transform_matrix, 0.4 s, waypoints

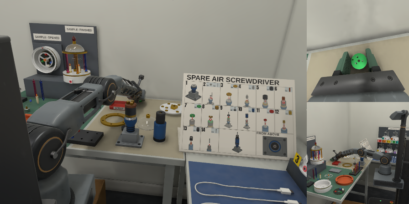R 825 -220 23, 84 -14 -52, -16 -99 0, 41. Base. Camera -341 -247 447, 93 -5 -36, -4 -100 5
matrix: 0.511 -0.159 0.845 0.825 -0.080 -0.987 -0.137 -0.220 0.856 0.002 -0.517 0.023; gripper: 0.041
base: 0.000 0.000 0.000

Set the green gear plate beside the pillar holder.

matrix: 0.511 -0.141 0.848 0.814 -0.070 -0.990 -0.123 -0.212 0.857 0.003 -0.516 0.046; gripper: 0.025
